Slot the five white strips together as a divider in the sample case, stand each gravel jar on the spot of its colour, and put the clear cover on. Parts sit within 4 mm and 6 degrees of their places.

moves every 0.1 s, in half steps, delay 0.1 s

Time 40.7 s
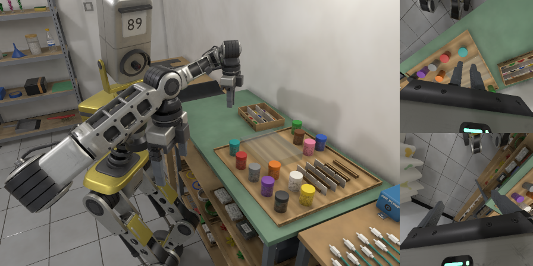C531 R481606386500600500533500594110e425580345 L523621504500600500534500594018e514593567

B500500583
B500500583
B500500582
B500500580
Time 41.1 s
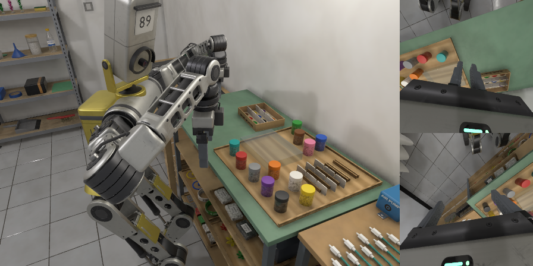C531 R501606403500600500508500600110e457580349 L511621527500600500509500600018e487593586

B500500578
B500500575
B500500572
B500500568
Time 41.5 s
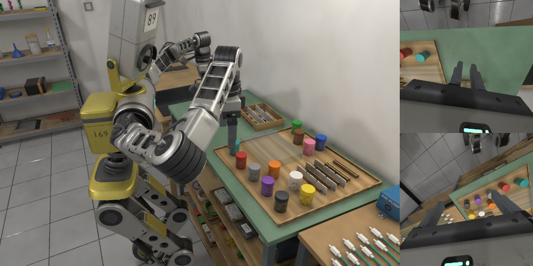C531 R515606422500600500485500599110e486580360 L496621545500600500485500599018e458593597

B500500564
B500500559
L502500501 B500500554
B500500548
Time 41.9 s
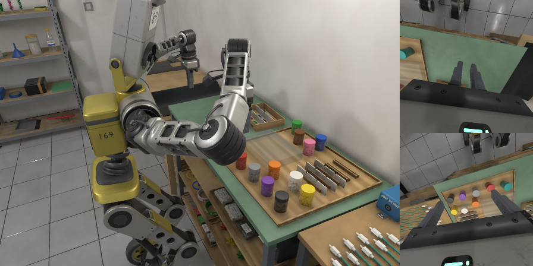C531 R523606440500600500466500594110e507580374 L481621557500600500467500594018e432593601

R501500498 L501500498 B500500542
B500500537
B500500531
B500500524
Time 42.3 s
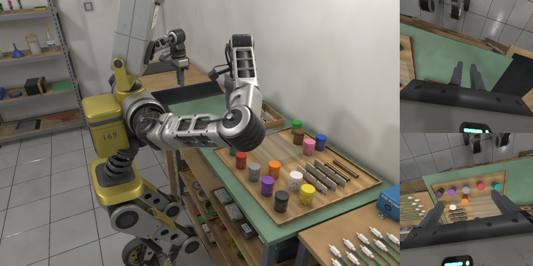C531 R526606452500600500454500589110e519580385 L470621563500600500455500589018e415593601

B500500517
R499500497500502500500 L503500499 B500500511
hold
hold
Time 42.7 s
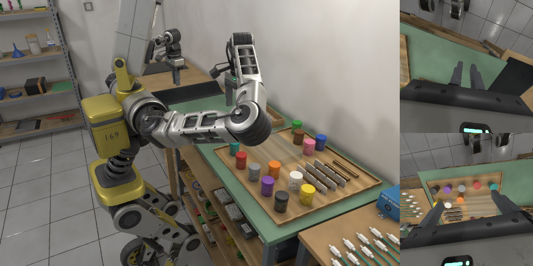C531 R527606456500600500451500587110e524580390 L465621565500600500451500587018e408593600

hold
R520532496500514500460
R541568488500528500460
R561590482500542500460
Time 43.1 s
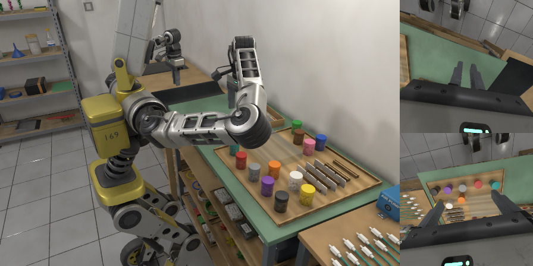C531 R529611456500600500458500591096e524582390 L466621565500600500451500587018e408593600

R574594479500552500460
R582588476500558500460
R589578475501562498460
R591564476501562498480e500514496
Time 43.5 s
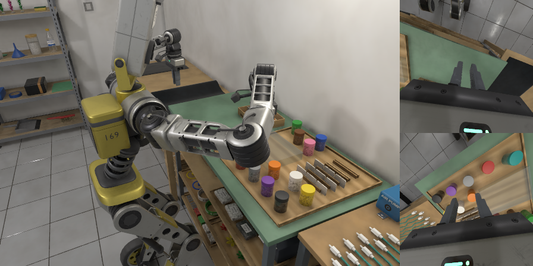C531 R543628452499600500490500600041e523591385 L466621565500600500451500587018e408593600

R591552476501562498500
R591544476499564497500
R591542476498564499500
R591538476500562500500
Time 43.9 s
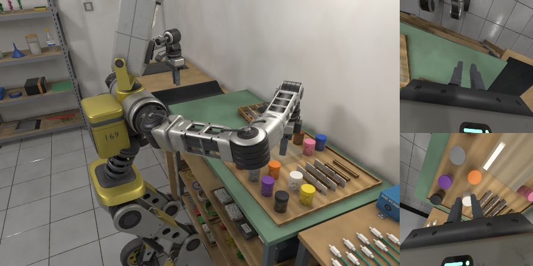C531 R565642446499600500542501591021e524594386 L466621565500600500451500587018e408593600

R591536476501562498500
R591534476501564498500
R588534477501562498500
R575544482499552497500
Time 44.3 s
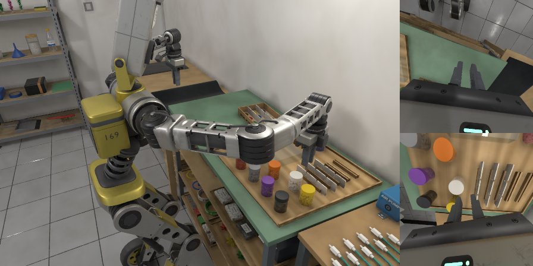C531 R585650440499600500579501561021e529596393 L466621565500600500451500587018e408593600

R560552486499540497500
R534546494501524498500
R512534499
R501516503
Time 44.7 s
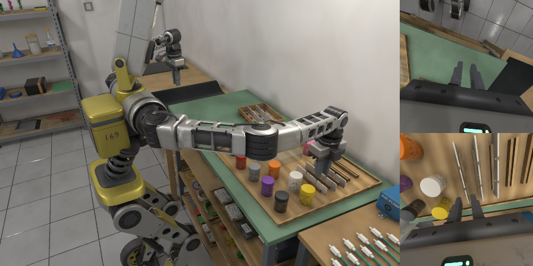C531 R595660437499600500592501539021e533600401 L466621565500600500451500587018e408593600

hold
hold
R500500500
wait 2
R498522499
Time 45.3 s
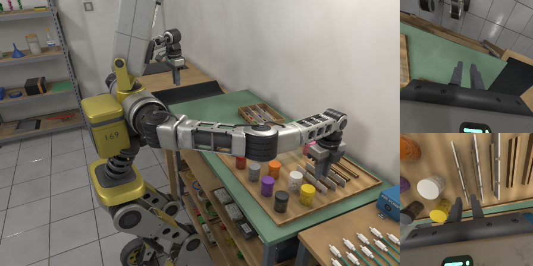C531 R595662437500600500592500540021e533600401 L466621565500600500451500587018e408593600

R496542498e500508500
R499544497 L500500500
R500534500
R500520500
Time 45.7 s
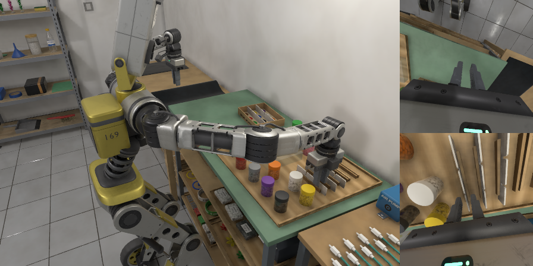C531 R595669437500600500592500540021e533602401 L466621565500600500451500587018e408593600

hold
R500500500
R500500500500500500479
hold
hold
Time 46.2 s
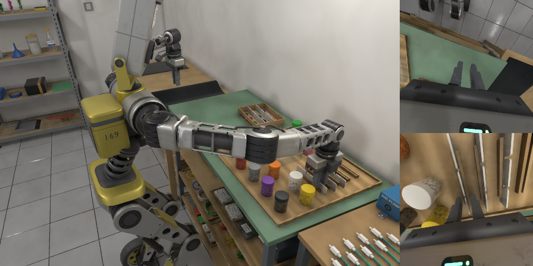C531 R595671437500600500592500540021e534603401 L466621565500600500451500587018e408593600

hold
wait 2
R500468500 L525506483491484509516
R499434502 L553510463481466518500
R495408506504502502500 L571514451474458523500
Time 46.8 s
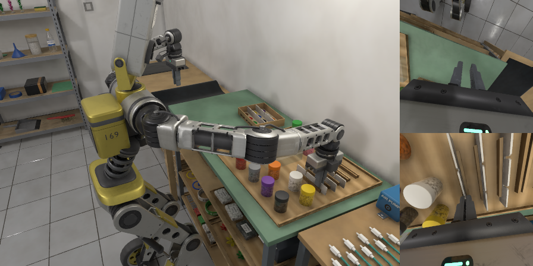C531 R595668437500600500592500540002e533602401 L468622564498600498447501585022e411592600

R482398520511502505500 L575514447472452527500
R453418553528504511500 L579514444470450526500
R425454582545506516500 L584512442468450522500
R412474596554508521500 L587508441467450520500e563510478
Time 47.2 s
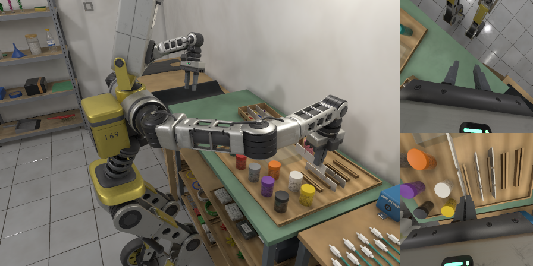C531 R590649443497599510592499538002e531596397 L484625552484595474421503561034e431593597

R410482599558510522500e473516453 L589504442464450516500e551514480
R409484601561510521500e473518454 L590500443462450511500e543524483
R409482601561510521500 L591498445461448508500e535528485
R410482599560508519500 L594496444460448506500e528526487
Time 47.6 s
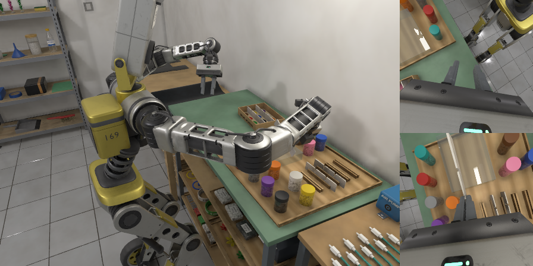C531 R571644464485585550595499531002e526600387 L503626540487582444404503526034e443597592

R413480598560508517500 L592494443461450504500
R414478597560510517500e479522475 L578494437468460503500
R414476595561510515500 L558494432478472501500
R413476592562508513500 L533496443487484499500
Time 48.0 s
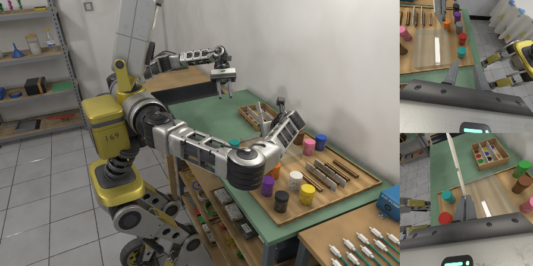C531 R551639485479553582597499525002e521605381 L522625527507563423400500491034e450602589

R417478589560508514500 L514500460
R426480580553510514500 L504498482
R439484565543510511500
R466492535524506505500
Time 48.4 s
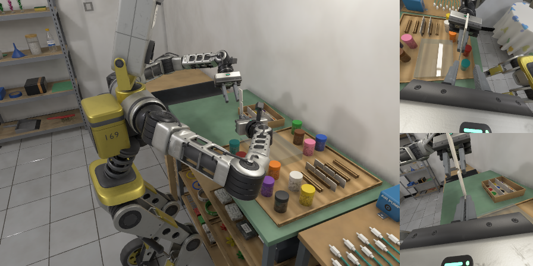C531 R535634502481516597598499520002e521616383 L527625518513559420401500484034e453603587

R491498511508502502500 L500500500
R500500500 L501500498
L500500500
R500502500
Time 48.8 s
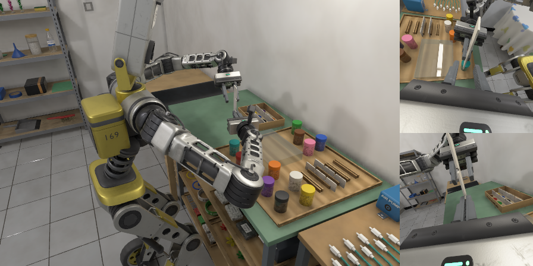C531 R529633508484500599599500516002e521623385 L527625518513559420401500484034e453603587

hold
hold
L503500484
L504500467
L504500462
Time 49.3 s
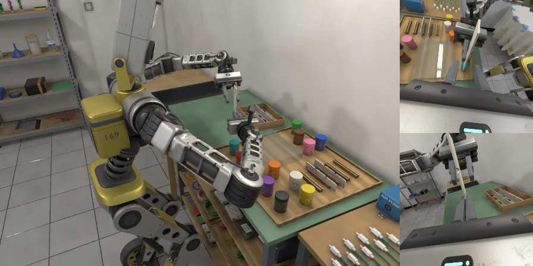C531 R529633508484500599599500516002e521623385 L528625516513559420401500484034e454603587

L505500469500498500500
L504500482
hold
hold
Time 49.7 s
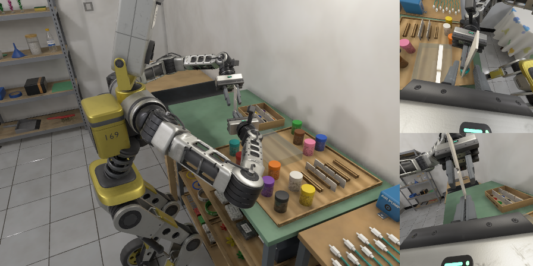C531 R529633508484500599599500516002e521623385 L528625510514559420401500483034e456603585

L500500500500500500466
hold
hold
hold
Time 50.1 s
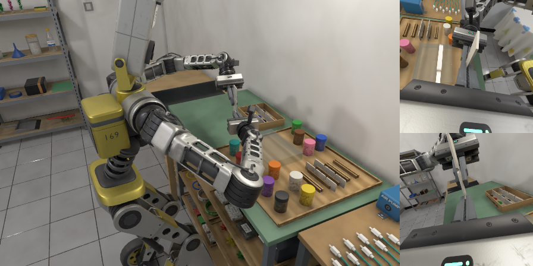C531 R529633508484500599599500516002e521623385 L528625510514559420401500483002e456603585

hold
hold
R500500500500500500519
hold
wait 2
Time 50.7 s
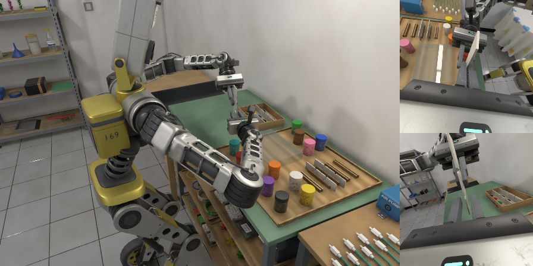C531 R529633508484500599599500516021e521623385 L528625510514559420401500483002e456603585

R503500479 L497502521502502501500
R510502445498500499500 L496504556504504500500
R529508427486498496500 L502510576515514496500
R556518431466494493500 L518522575532528493500
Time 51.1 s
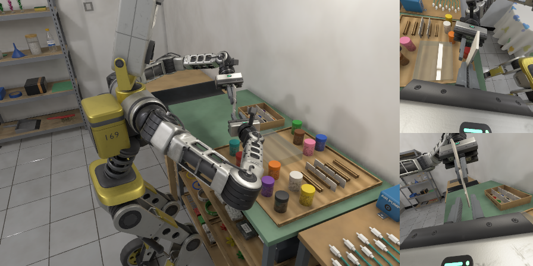C531 R530633503484501599599500516021e518621380 L528625516513560421401500484002e455603586

R577528443450490490500 L533530566545538492500
R586534452441490488500 L539532560551542490500
R586534456438492487500 L539532558552542489500
R588534457437492484500 L540532560552542489500
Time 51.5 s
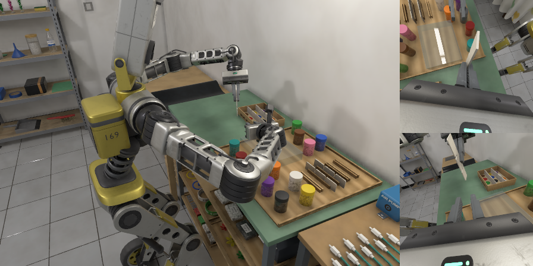C531 R542637491480528594598499522021e519611378 L533630529500577436400506507002e464597577

R589534455437492484500 L542530561550542488500
R589532455438492482500 L547528561549542485500
R587530454439492480500 L548526562548542478500
R588528452439490480500 L551524561544542472500
